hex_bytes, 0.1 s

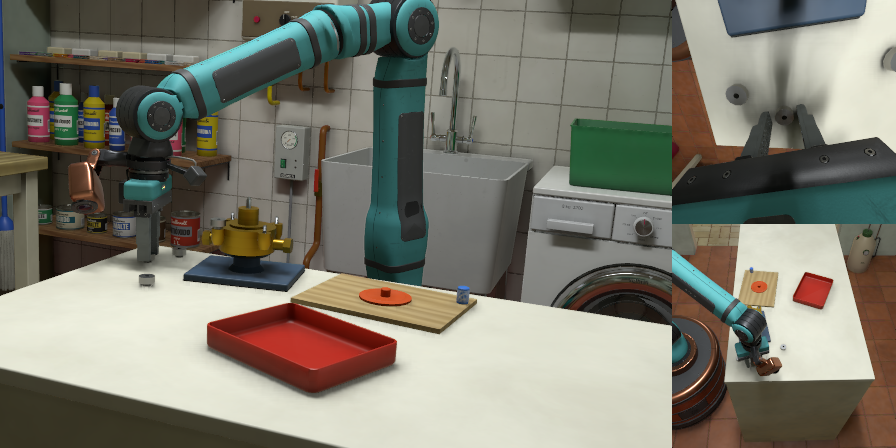R -290 331 1283, 0 100 0, -7 0 -100, 34. Camera 351, 1 21 98, 100 -6 0

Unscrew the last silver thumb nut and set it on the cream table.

80E80C727801803981AFD
